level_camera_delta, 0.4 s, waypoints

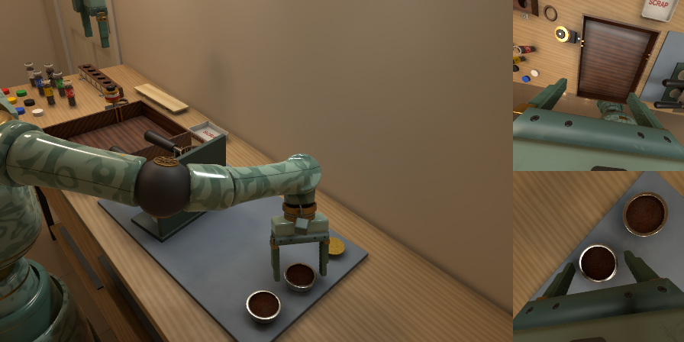R 118 651 580, 7 93 -37, -98 0 -17, 90. L -452 357 1183, -1 100 0, 65 1 -76, 110. Base. Camera 694, 2 56 83, 100 -4 0

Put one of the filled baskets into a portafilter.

R500500500501498500459 L500500500500500499500 B500500500
